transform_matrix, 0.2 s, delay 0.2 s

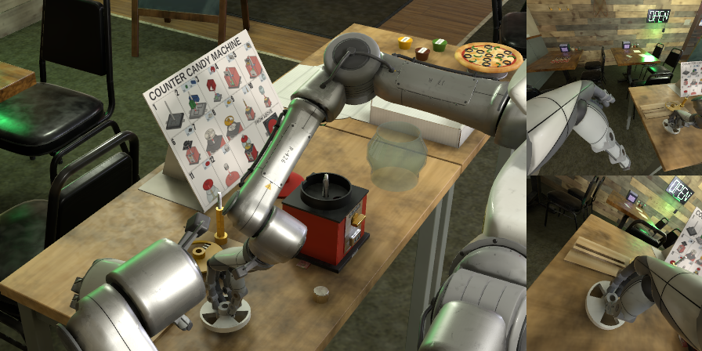R 586 72 41, 3 10 -99, 97 -26 0, 18, tips 16 34 134, 25 66 136, 6 69 136, -11 62 131. L 443 449 392, 8 -54 -84, -99 -14 0, 104, tips 9 10 133, 25 -112 135, 6 -113 135, -11 -113 131. Base. Camera -109 1046 1092, 45 -71 -54, -85 -53 0
right matrix: 0.255 0.966 0.027 0.586 0.961 -0.257 0.102 0.072 0.106 0.000 -0.994 0.041; gripper: 0.018; thumb: 0.016 0.034 0.134; index: 0.025 0.066 0.136; middle: 0.006 0.069 0.136; ring: -0.011 0.062 0.131
left matrix: 0.116 -0.990 0.076 0.443 -0.830 -0.139 -0.540 0.449 0.545 -0.001 -0.838 0.392; gripper: 0.104; thumb: 0.009 0.010 0.133; index: 0.025 -0.112 0.135; middle: 0.006 -0.113 0.135; ring: -0.011 -0.113 0.131
base: 0.000 0.000 0.000

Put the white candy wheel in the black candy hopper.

right matrix: 0.256 0.966 0.025 0.586 0.961 -0.257 0.102 0.072 0.105 -0.002 -0.994 0.085; gripper: 0.003; thumb: 0.017 0.051 0.128; index: 0.023 0.055 0.132; middle: 0.006 0.061 0.133; ring: -0.011 0.061 0.131
left matrix: 0.115 -0.990 0.077 0.443 -0.830 -0.139 -0.540 0.449 0.545 -0.002 -0.838 0.392
